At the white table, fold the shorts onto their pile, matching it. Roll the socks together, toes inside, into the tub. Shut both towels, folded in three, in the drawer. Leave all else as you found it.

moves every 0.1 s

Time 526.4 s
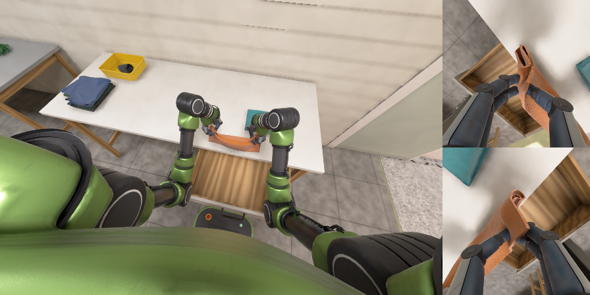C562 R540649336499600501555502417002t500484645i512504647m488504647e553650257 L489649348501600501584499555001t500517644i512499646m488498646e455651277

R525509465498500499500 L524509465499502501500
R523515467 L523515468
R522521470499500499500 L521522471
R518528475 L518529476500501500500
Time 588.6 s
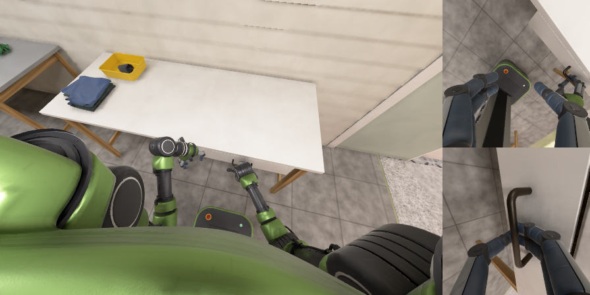C562 R532720333516570570516428568000t500495642i512502644m488502644e556655226 L464672319505600502591495540066t500542646i512459647m488459647e449652232

Rt500478503i500520503m500520503 Lt500525500i500477500m500473499
Rt500480503i500518503m500518503 Lt500523500i500478500m500478500
Rt500491501i500509501m500509501
Rt500498500i500506500m500506500 Lt500509499i500489499m500491499
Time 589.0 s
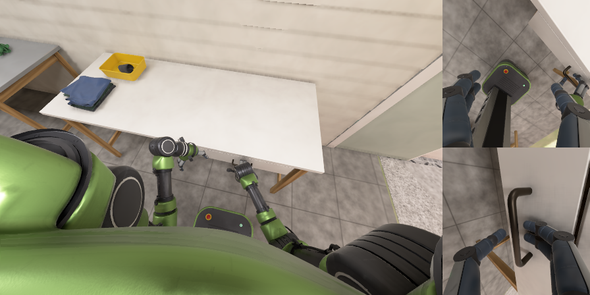C562 R532720332516570570516428568029t500474645i512521647m488520646e556655226 L464672319505600502591494540123t500571646i512431647m488430647e449652232

Rt500501500i500505500m500505500
hold
Rt500501500m500505501 Lt500501500
Rt500501500i500504501
Rt500501500i500504501
R500498501m500505501
R500497500i500504501
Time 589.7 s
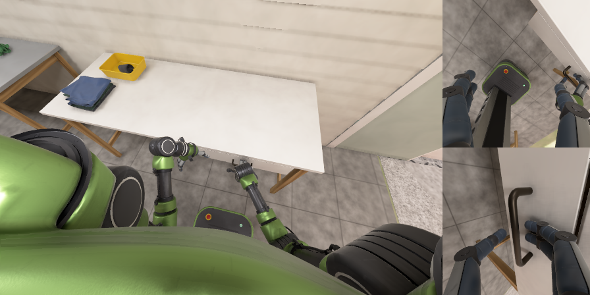C562 R532720332516570570516428568029t500475645i512522646m488522646e556655226 L464672319505600502591494540126t500575645i512426646m488426646e449652232

R499497499m500505501
Ri500504501m500505501
R499498498i500504501
R500498497
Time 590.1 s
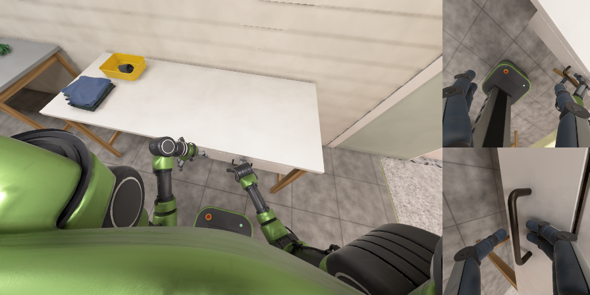C562 R532719332516570570516428568032t500476645i512525647m488525647e556655225 L464672319505600502591494540126t500575645i512426646m488426646e449652232

R500498497m500503501
R500499496i500501500m500501500
Ri500498500m500498500
Ri500497499m500497499
